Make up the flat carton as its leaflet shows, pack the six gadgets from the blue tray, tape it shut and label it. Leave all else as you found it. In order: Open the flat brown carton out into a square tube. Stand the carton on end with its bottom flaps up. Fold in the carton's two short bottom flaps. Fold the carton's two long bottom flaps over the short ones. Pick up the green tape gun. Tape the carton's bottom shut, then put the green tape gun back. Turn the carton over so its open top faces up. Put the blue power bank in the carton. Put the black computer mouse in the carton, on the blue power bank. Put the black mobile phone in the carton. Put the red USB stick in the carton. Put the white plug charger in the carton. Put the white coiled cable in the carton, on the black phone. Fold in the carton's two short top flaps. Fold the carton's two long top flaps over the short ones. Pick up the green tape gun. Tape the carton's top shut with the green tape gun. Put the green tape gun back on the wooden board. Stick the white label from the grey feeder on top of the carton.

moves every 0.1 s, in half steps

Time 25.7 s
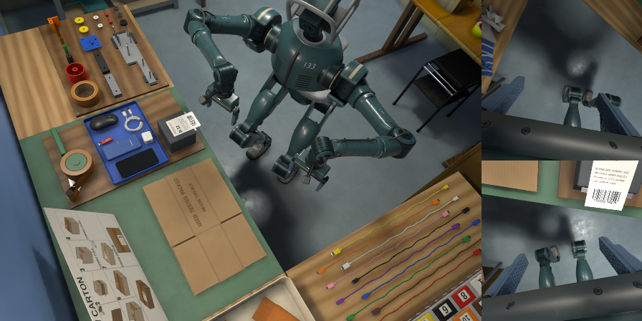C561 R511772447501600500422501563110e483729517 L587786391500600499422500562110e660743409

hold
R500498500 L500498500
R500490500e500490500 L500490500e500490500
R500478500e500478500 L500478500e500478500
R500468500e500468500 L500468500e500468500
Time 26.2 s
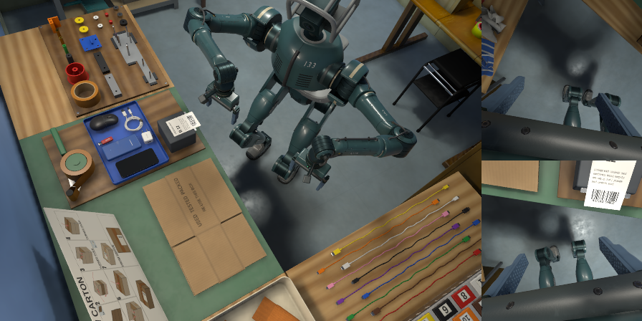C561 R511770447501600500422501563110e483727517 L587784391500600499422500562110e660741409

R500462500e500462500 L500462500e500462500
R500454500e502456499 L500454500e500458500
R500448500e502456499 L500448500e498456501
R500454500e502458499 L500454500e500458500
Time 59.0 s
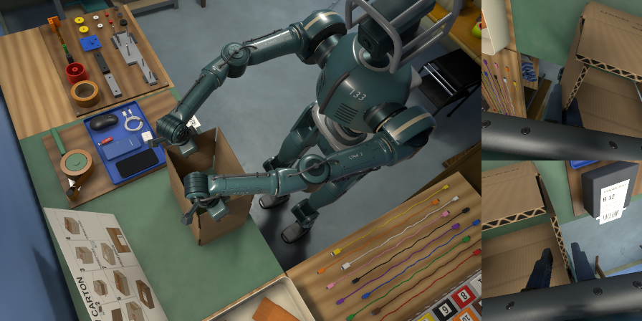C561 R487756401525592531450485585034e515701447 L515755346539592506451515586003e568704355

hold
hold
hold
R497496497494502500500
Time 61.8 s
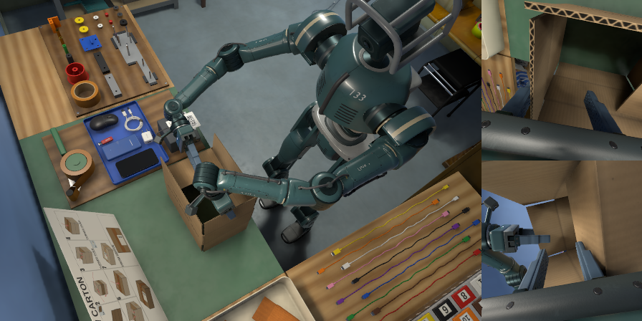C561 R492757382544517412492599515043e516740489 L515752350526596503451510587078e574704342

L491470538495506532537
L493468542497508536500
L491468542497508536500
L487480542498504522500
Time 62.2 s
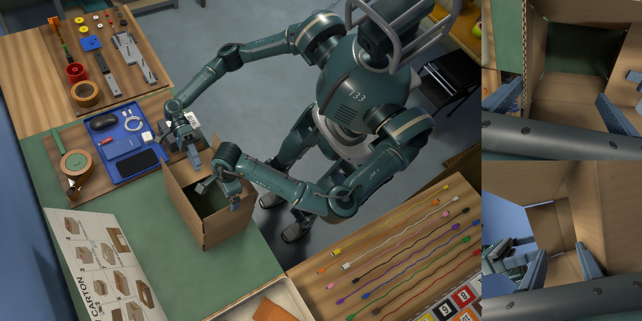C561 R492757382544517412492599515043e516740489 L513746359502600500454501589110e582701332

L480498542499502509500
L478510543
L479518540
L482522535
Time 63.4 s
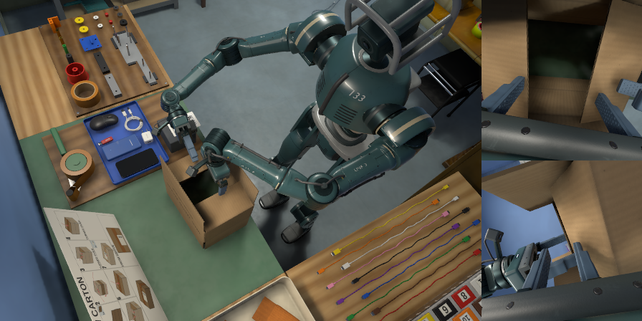C561 R488751390543518412508597524036e514737493 L505760376500600499455500589110e573708344

R456462552531514453500e488464529 L498536507
R457480532532514451500e491478504 L500532504
R456490524531516449500 L499526503
R457492521532516451500 L500516500
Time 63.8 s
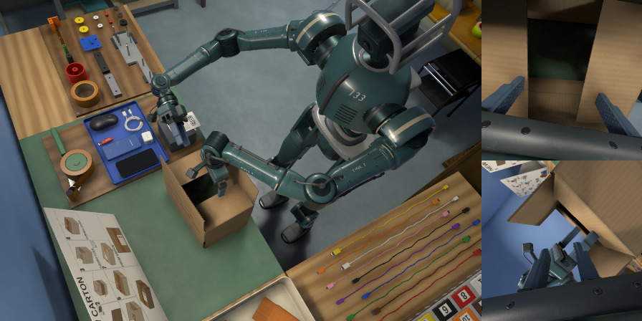C561 R479747397541523412545579541036e512731497 L504765377499600500455500589110e573711345

R459494521532514451500
R458494519531516449500
R458494519532516451500
R459494512532516451500
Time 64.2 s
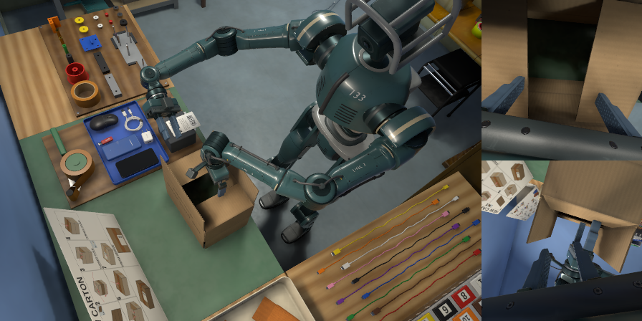C561 R470745402541527413574545549036e510725493 L504765377499600500455500589110e573711345

R463496500532516451500
R469498482532516451500
R475500465530514451500
R484500465523510465500
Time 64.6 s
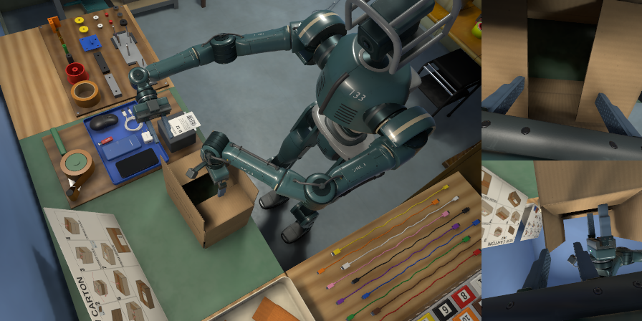C561 R464745397544530415588504547036e508720478 L504765377499600500455500589110e573711345

R493500483511506485500
hold
hold
R499502498
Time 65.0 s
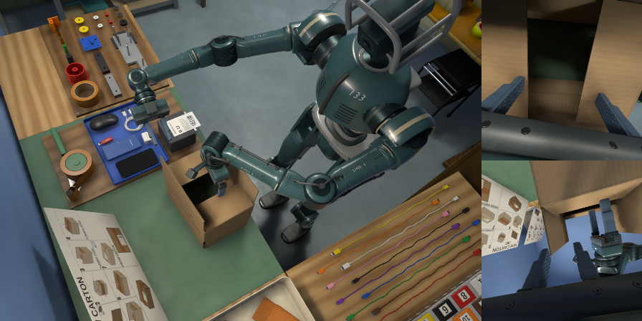C561 R464744396543531415589500545036e508718474 L504765377499600500455500589110e573711345

hold
hold
R500502500
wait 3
R500502504 L501508504 B501500501
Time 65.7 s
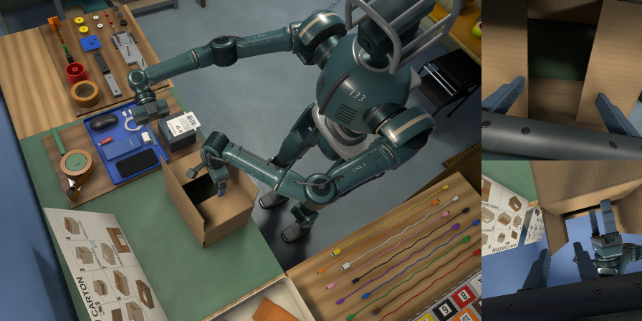C561 R464745396543531415589500545036e508719474 L504765377499600500455500589110e573711345

R503502512500502500500 L504508509501502497500 B503500503
R506502519 L507508517 B506500506
R511500528500504500500 L510508524499504498500 B509499509
R513502533500504500500 L512506530499506498500 B512499511
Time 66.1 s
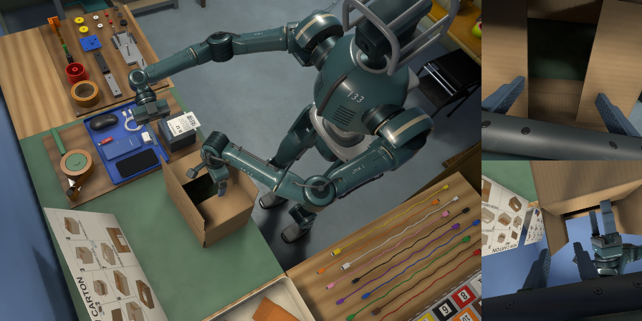C561 R464745396543531415589500545036e505721481 L504765377499600500454500589110e572711343

R514502542499506498500 L513506533499506498500 B514499513
R514502542499506498500 L512508536501506497500e498496505 B514500514
R516500541500504500500 L511508534500506500500e496498506 B514500514
R516498539500504500500 L513506532500506500500 B513500512
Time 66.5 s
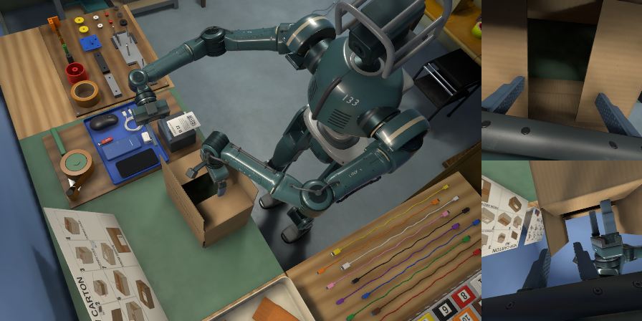C561 R464745396543531415589500545036e500723489 L504765377499600500454499589110e570711340

R511500534500504500500 L510506526499506498500 B511500511
R509502529500504500500 L508506520 B509500509
R507500519 L508506514 B506499506
R504500509 L505506507499502498500 B503499503
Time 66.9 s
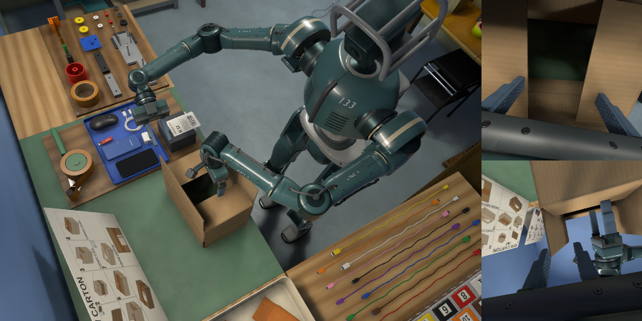C561 R464745396543531415589500545036e496723493 L504765377499600500454499589110e569711337

R501500504
hold
hold
hold
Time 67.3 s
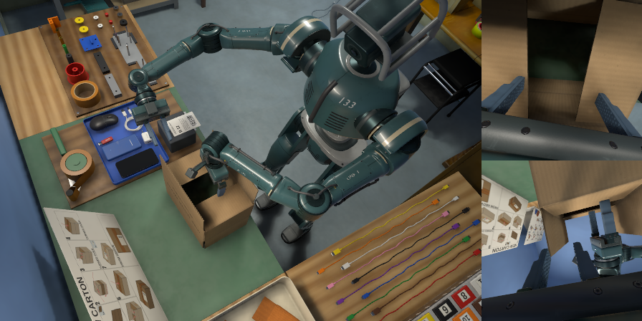C561 R464745396543531415589500545036e496723493 L504765377499600500455500589110e569711337

R500502494500498500494 L500500500500500500500
R500504468500490500500
R502506439500484500490
R507510426500482500500 L499506498
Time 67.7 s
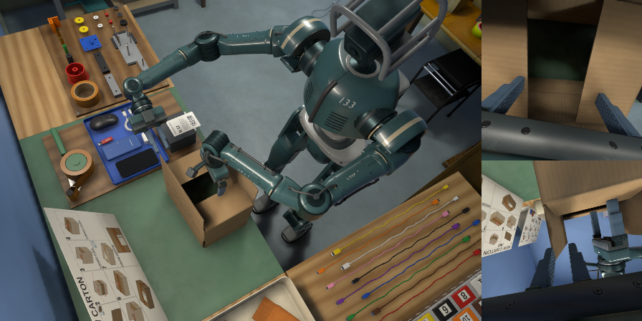C561 R464746387550531419585500552022e495724483 L504764377499600500454499589110e569711337

R514512428500484500500
R524516437
R532518446500498500478
R523512467
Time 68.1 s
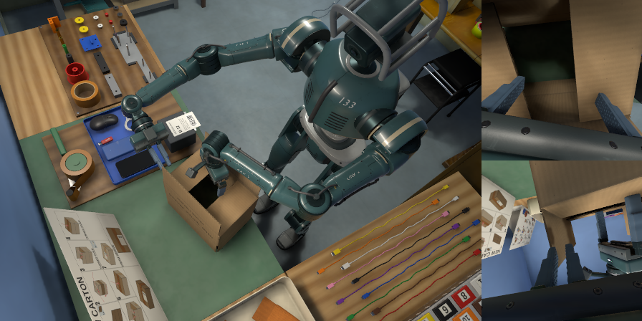C561 R469748375554531422582500557009e495725469 L504764377499600500454500589110e569711337

R512510487
hold
R504504500499498503500
R507500506491500514500
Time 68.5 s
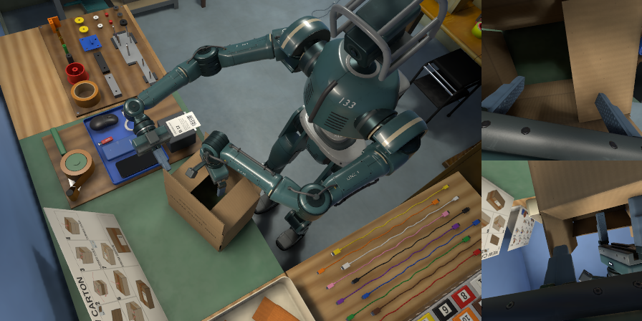C561 R470749374554531422582502557000e495726468 L504764377499600501454499589110e569711337

R513502512481500527500e501510556
R520504518472500537500
R522508517468498543500
R524510516466498546500
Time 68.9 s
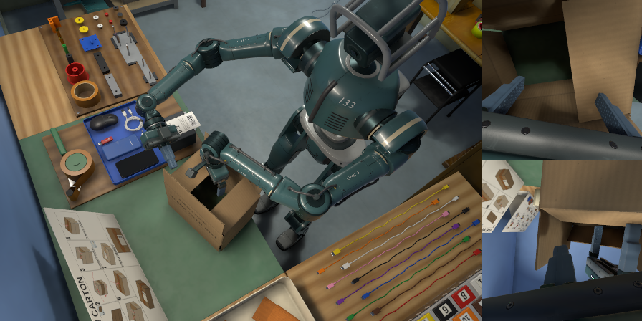C561 R474751378545529415576537553000e496730481 L504764377499600501454499589110e569711337

R524514516465500546500
R522518517463500549500
R521520515463498549500
R518522512466498546500e525532531
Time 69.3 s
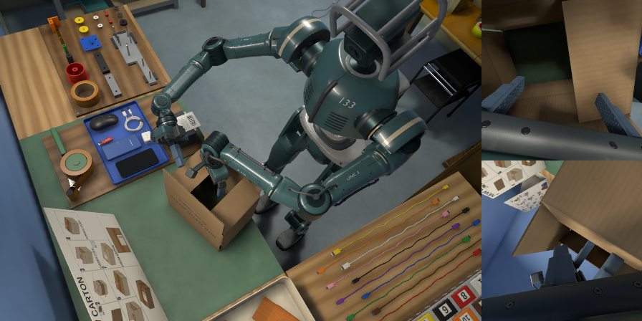C561 R479754381536521409555574539000e502737492 L504764377499600501454499589110e569711337

R516524509468498543500
R514522507469498542500
R511522506472498537500 L500494500
R506518504476500531500 L499450498
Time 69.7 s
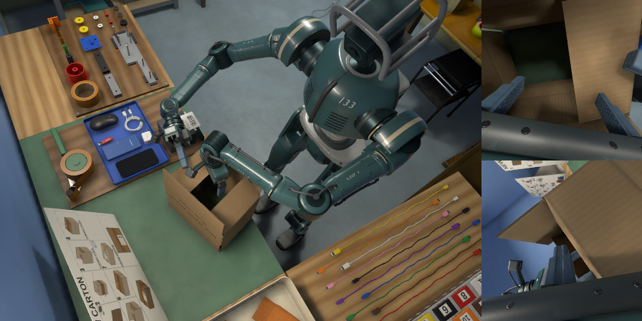C561 R481759383531511406530593521000e508745496 L504763377499600500454499589110e569711337

R505516502482500524500 L500400500
R503508501491500514500 L504382505
L513392516
L536434546e499462503
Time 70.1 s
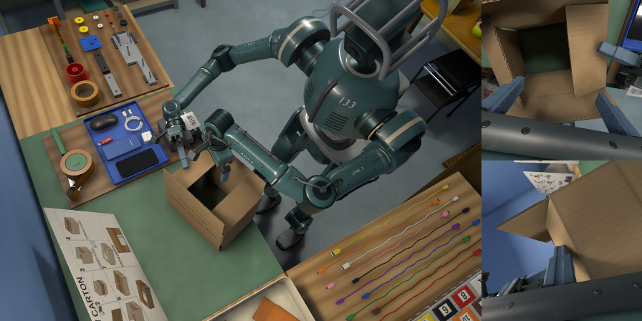C561 R482760383529508405521597514000e510749496 L506740380499600500454499589110e568700338

L561476577
L570502589500498500500
L561516579500494500500
L533542545501484497500
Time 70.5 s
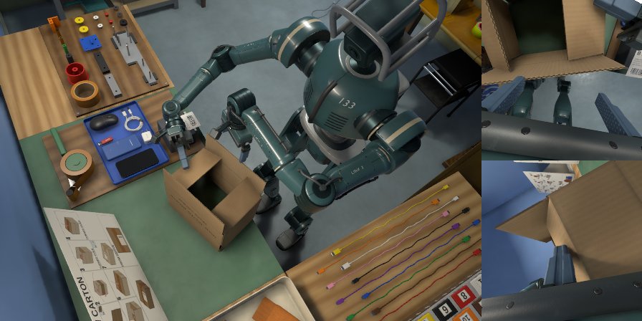C561 R482760383529508405521597514000e510749496 L520741397499600500452500588110e567700339

L501558508501476497500
L477544485501482497500
L464518475
L464502474
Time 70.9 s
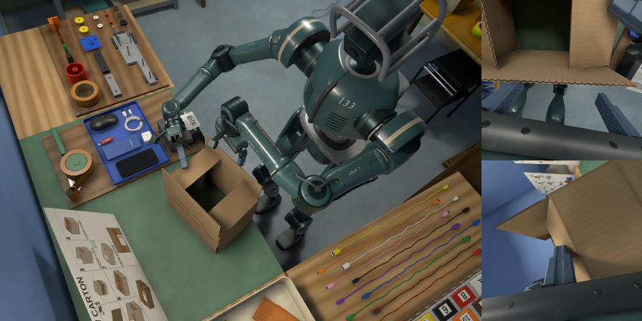C561 R481760383529508405521597514000e510749496 L515748394501600500442501582110e567704340

L462502474
L460506475
L460510475
L463518476e495500509
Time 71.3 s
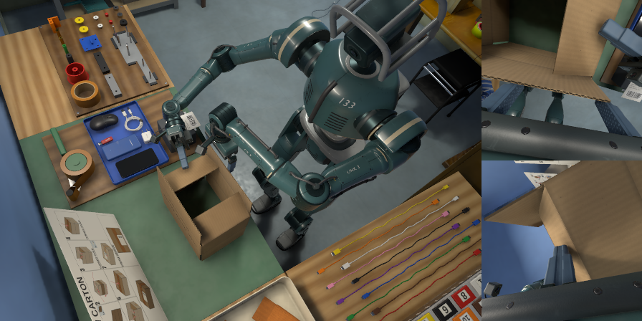C561 R481760383529508405521597514000e510749496 L509749389501600500443500582110e566704341

L464524474e495502509
L469530476e495510509
R503506501502498499514 L473536481e497514508
L475540486
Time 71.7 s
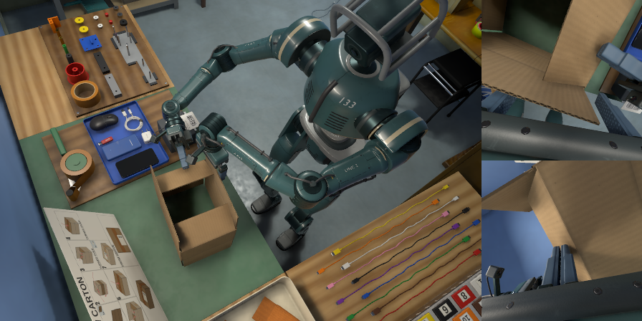C561 R481760383529508405521597514001e510749496 L502755384501600500442501582110e565705343

L480544488
R506514500503498497500 L485546489
R505516502 L486542493
R498512527507498495500 L490530496
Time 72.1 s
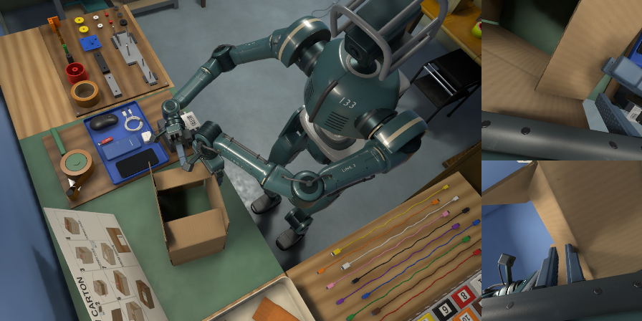C561 R481759384529506404521597513012e510749496 L499763383501600499442501581110e564709345

R488506552509498494500
R480502568508498493500e499474546
R476490563506498493500
R485494538
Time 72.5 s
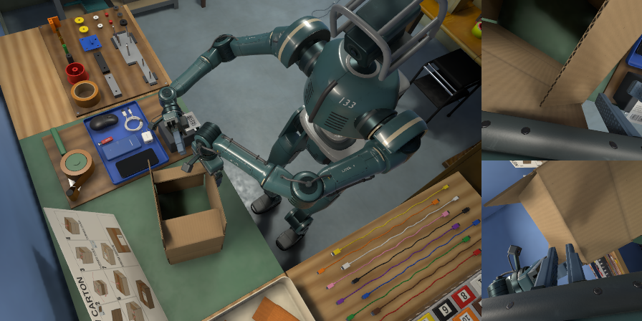C561 R477759397530510405525595518014e511744504 L499763383500600499442501582110e564710345

R494498513
hold
hold
L502468499
L503428501
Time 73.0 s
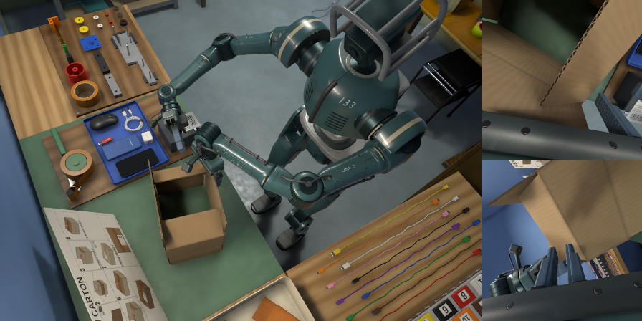C561 R477759398530510405525595518014e511744505 L499761382500600500442501582110e564709345

L503404503
R501498502501500502530e499500498 L505406502500502500460e500448500
R497484514508494510500e488476509 L504416499500508500460e500450500
R493470526518488519500 L504434494500518500460
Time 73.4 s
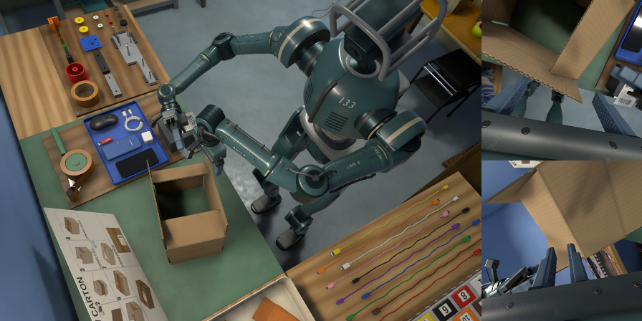C561 R477757399532513406522595520023e510742506 L500741382500600500445500583096e564698344

R490462534522484523500 L506462489500534500460
R495464530522484523500 L508488482500548500460
R497464514522484523500 L508500477500556500462
R505466496522484523500 L507502476500556500500
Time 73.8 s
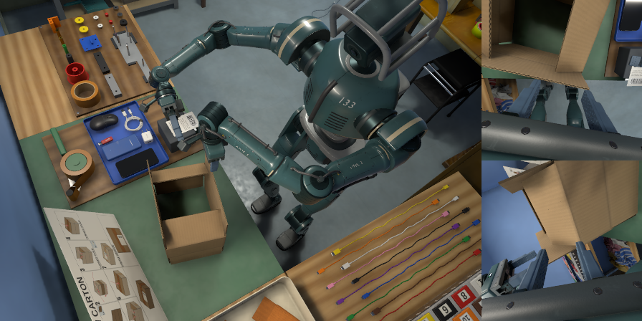C561 R476749404538534414502593538044e505731508 L501737379500600500474500597060e566696342

R513466478523484525500 L506502478500556500500
R516468465523484525500 L506502478500556500500
R518468458522484523500 L506500478500558500500e509496486
R520468458522484523500 L508500477502558499500e512496482
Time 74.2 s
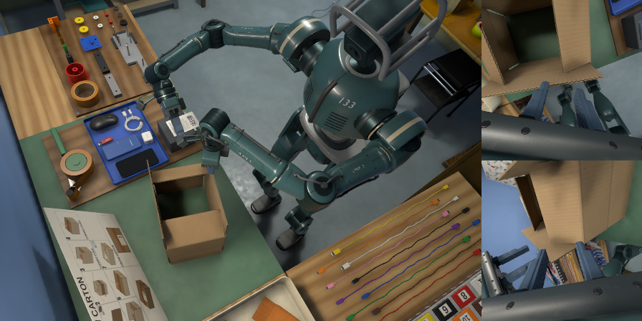C561 R479742397540555427480583552044e499725499 L503737374500600500517500599040e568697338

R520468458522486523500 L508500477500556500500e509498486
R519468460520486522500e477462442 L507502480500556500500e514500486
R512480476512490515500e486472465 L507502480500556500500
Re495486487 L506498478500556500500
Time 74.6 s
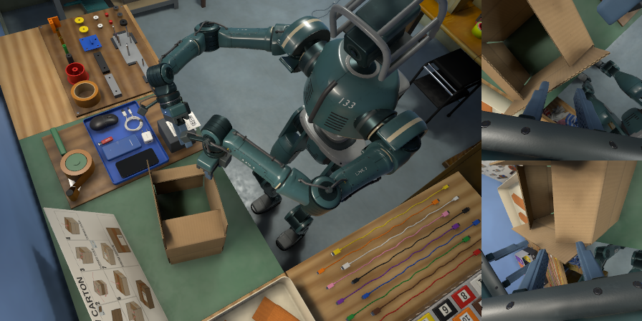C561 R483735390537571440463571560044e494718489 L504737369500600500556500583040e570696335

R500502500 L506500478500558500500
L507500480500558500500
R500500500500500500500 L509502479500556500500
L508502477500554500492
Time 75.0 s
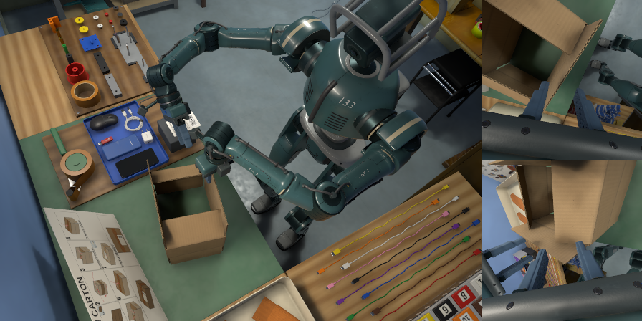C561 R483736390537571440463571560044e494718488 L506737365500600500585500553040e572697332

R500500500 L506512483500548500500
L504526488500536500500
L502546493500520500500
L501562497
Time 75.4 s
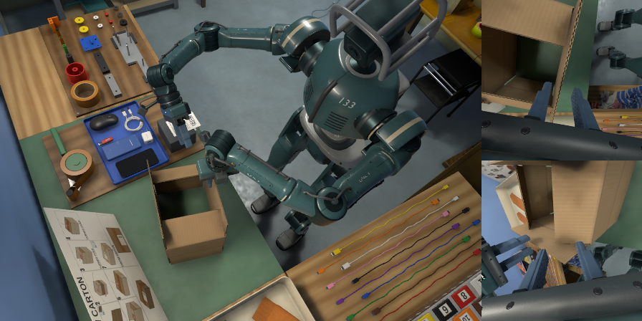C561 R483736390537571440463571560044e494718488 L507742362500600500596500528032e574700330

L500568500e505530496
Re500502500 L500564500500498500468e506526498
L500540500
hold
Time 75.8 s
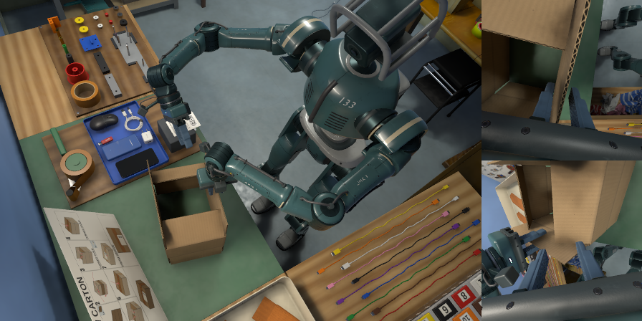C561 R483736390537571440463571560044e494718488 L507755362500600500596500528024e575706329

hold
hold
hold
L501500504
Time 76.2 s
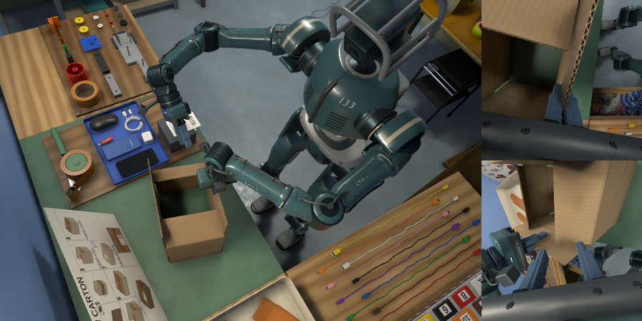C561 R483736390537571440463571560044e494718488 L507755362500600500596500528003e574706329

L509500518500494500500
L518500534500490500500
L523500541500488500500
L523500542500486500500
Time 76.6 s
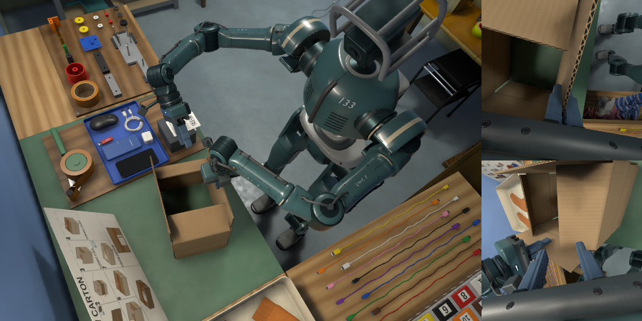C561 R483736390537571440463571560044e494718488 L509755367500600500594500533003e575707329

L521500543500486500500
L521500543500486500500
L521500541500486500500
L523498541502486499500
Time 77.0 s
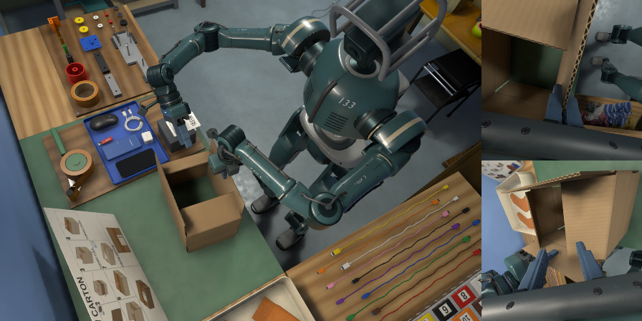C561 R483736390537571440463571560044e494718488 L515755377500600500590501544003e574708330

L523498542502486499500
L520500539500488500527
L512500525500492500500
hold
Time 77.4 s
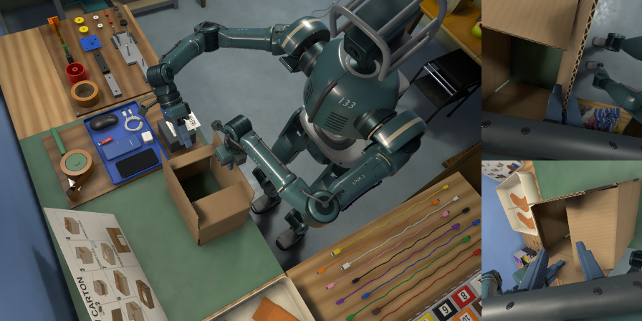C561 R483736390537571440463571560044e494718488 L519755384500600499585501552003e573709332

hold
hold
hold
hold
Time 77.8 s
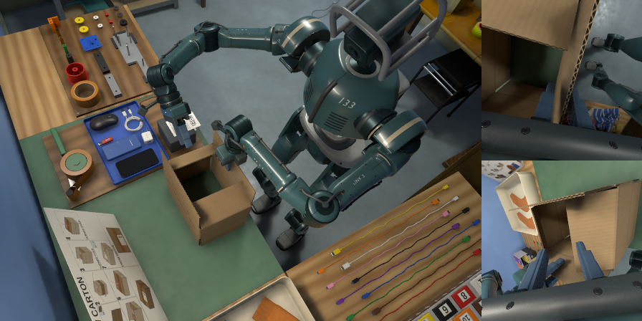C561 R483736390537571440463571560044e494718488 L519755384500600500585500552022e573709332

hold
L500494500
L500464500e496474501
L498430501500500500540
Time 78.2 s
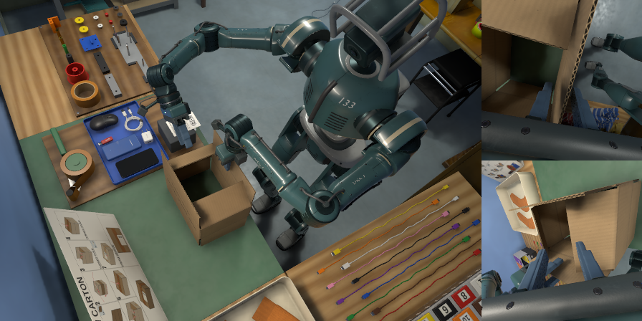C561 R483736390537571440463571560044e494718488 L519752384500600500585500552030e573707332

L497418499500498500540
L499426496500492500540e499446503
L492456490500472500540e501448502
L485484484499452498540e501474502
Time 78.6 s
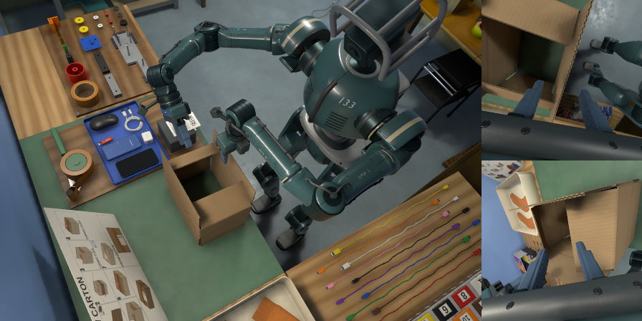C561 R483736390537571440463571560044e494718488 L518737383499600500580500560060e572696332

L484498481499442498540e499492503
L484502481500440500540e500498500
L484502481500442500532e500496500
L484500481500442500500
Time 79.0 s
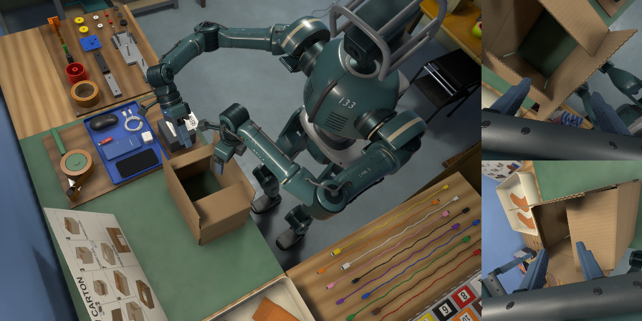C561 R483736390537571440463571560044e494718488 L514737379500600500547500589096e572695332

L484500481500442500500
L484500481500442500500
L484500483500442500500
L483500483500442500500
